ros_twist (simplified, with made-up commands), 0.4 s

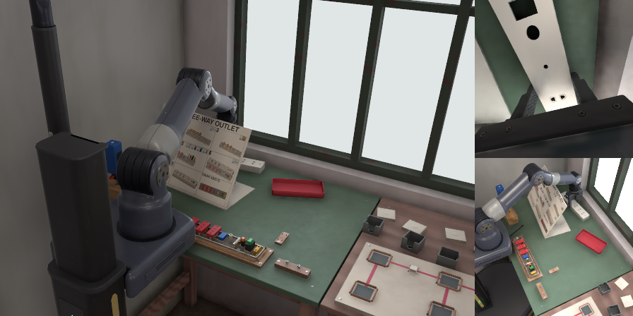R 685 96 24, 1 -9 -100, 99 13 0, 57. Base. Camera -794 -747 882, 78 43 -45, 49 -87 3

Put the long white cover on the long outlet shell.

twist: {linear: {x: -0.030, y: -0.063, z: 0.120}, angular: {x: -0.01, y: 0.00, z: -0.45}}
gripper: {position: 0.053}
cmd_vel: {linear: {x: 0.000, y: 0.000}, angular: {z: 0.000}}
